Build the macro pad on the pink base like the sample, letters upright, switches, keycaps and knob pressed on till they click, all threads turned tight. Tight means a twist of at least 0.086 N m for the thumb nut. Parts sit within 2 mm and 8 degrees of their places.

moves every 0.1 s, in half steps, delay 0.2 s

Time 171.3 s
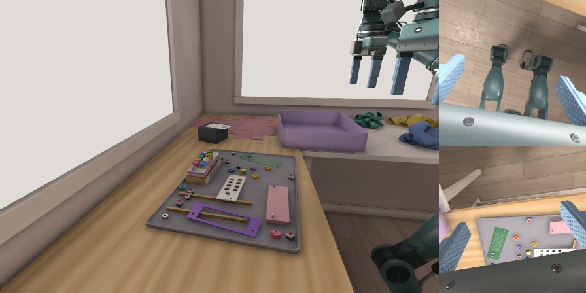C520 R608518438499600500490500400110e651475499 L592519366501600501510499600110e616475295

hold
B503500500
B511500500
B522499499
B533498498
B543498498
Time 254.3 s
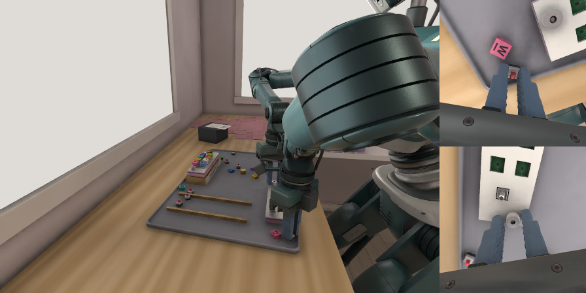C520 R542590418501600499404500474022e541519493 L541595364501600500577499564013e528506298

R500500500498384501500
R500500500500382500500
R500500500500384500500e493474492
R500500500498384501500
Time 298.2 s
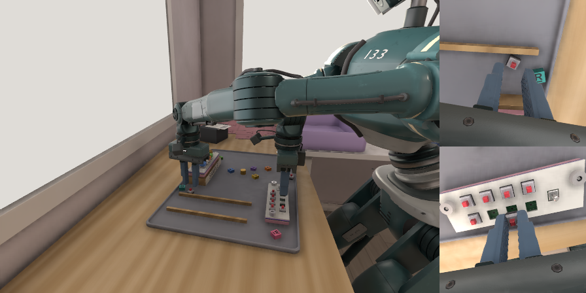C520 R544586397500600500524500597012e535533472 L479591415501600500410501543024e517516353

hold
hold
R501500502501500502500 L499518498
R499502503 L499532498
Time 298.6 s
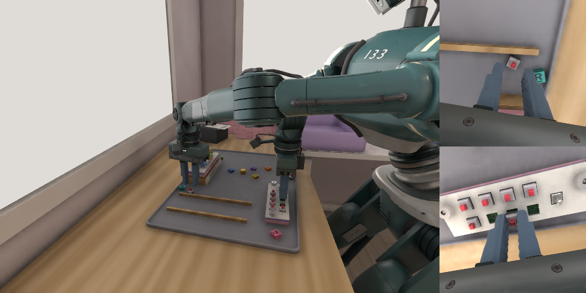C520 R544588397500600499524500597012e536534472 L479591415501600500410501543024e517516353

L500528500
R500504500 L500514500500500500476
R500510500 L500506500
R500518500
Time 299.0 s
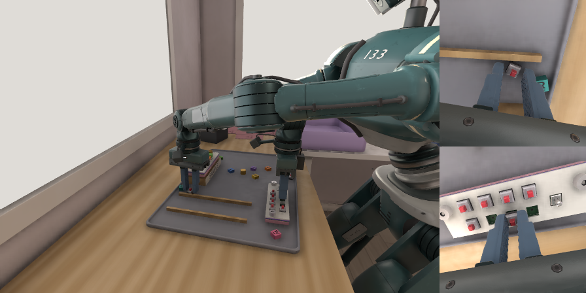C520 R543589397499600500524500597012e536534472 L479596415501600500410501543024e518519354

R500524500
R500528500502500499500
R500526500
hold
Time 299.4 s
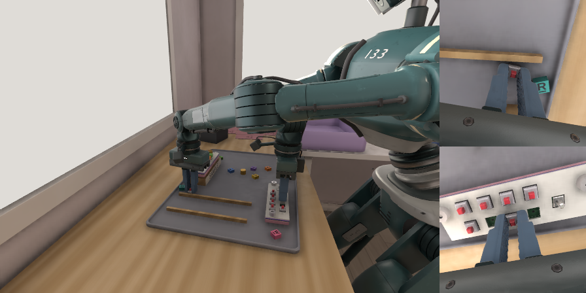C520 R543591397499600500523500597013e536535472 L479596415501600500410501543013e518520354

hold
R500510500
R500502500500500500510
R500500500500500500503
R500496500
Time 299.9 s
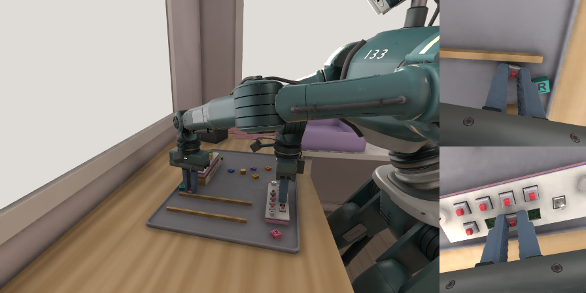C520 R543591397499600500523500597012e536536472 L480596415501600500410501543013e518520354

R500480500
R500466504
R491470522
R481482547500500500512
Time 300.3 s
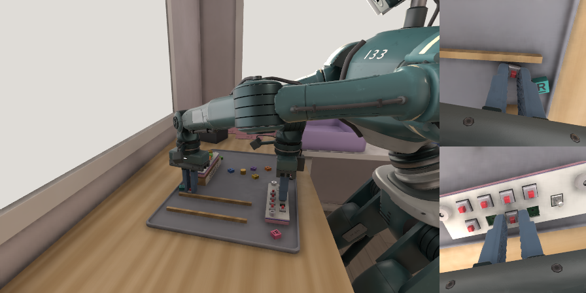C520 R543588397499600500523500597015e536535472 L479596415501600500410501543013e518520354

R471486572
R463486590
R460488598
R460488598 L500498500
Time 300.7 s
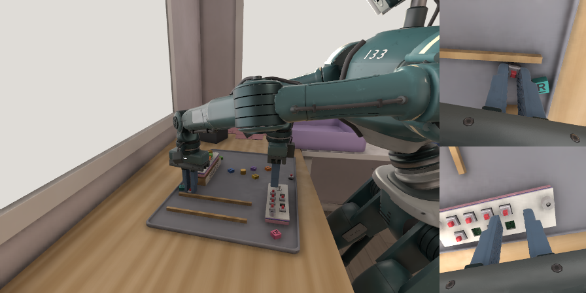C520 R538584410499600500523500597027e538531482 L479596415501600500410501543013e518520354

R460488598 L500484500
R462488597 L504472499
R460486600e559470566 L526474490500498500500e490470474
R460488600 L554482480500496500500e490470450
